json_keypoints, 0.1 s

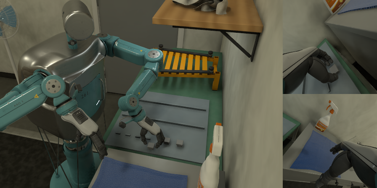R 401 -340 263, 0 0 -100, 98 -21 0, 96, tips 15 -12 123, 21 106 124, 4 106 125. L 494 -50 41, 0 0 -100, -99 -16 0, 38, tips 15 -20 125, 24 -73 125, 7 -73 125. Base. Camera 792 -781 852, -35 75 -57, 91 42 -1
{"right": {"points": [400.5, -340.1, 382.9, 344.0, -327.9, 262.8, 457.5, -352.0, 263.0], "thumb": [15.0, -12.0, 123.1], "index": [21.2, 105.7, 124.2], "middle": [4.1, 106.3, 125.3]}, "left": {"points": [493.8, -50.1, 161.0, 465.6, -54.8, 40.9, 522.9, -45.3, 41.1], "thumb": [14.8, -20.3, 124.6], "index": [23.5, -73.2, 125.1], "middle": [6.5, -73.3, 125.4]}, "base": [0.0, 0.0, 0.000]}

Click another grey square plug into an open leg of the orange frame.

{"right": {"points": [400.4, -340.1, 382.7, 343.9, -327.9, 262.6, 457.3, -351.9, 262.8], "index": [21.2, 105.6, 124.3]}, "left": {"points": [493.4, -50.3, 152.5, 465.1, -55.2, 32.4, 522.5, -45.3, 32.6], "thumb": [14.8, -19.8, 124.7], "middle": [6.5, -73.0, 125.8]}}
